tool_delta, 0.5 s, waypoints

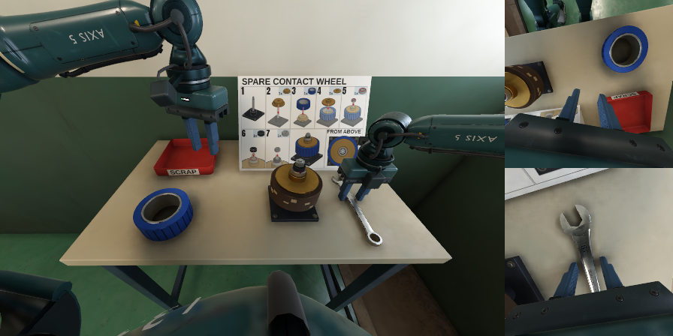R 282 370 317, 0 100 1, 100 0 0, 40. L -103 199 311, 0 100 -1, -93 0 38, 34. Base. Head 8 40. Camera 383, 0 64 77, 100 0 0

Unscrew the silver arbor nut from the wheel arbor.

R500500477 L462389486500500501500 B500500500
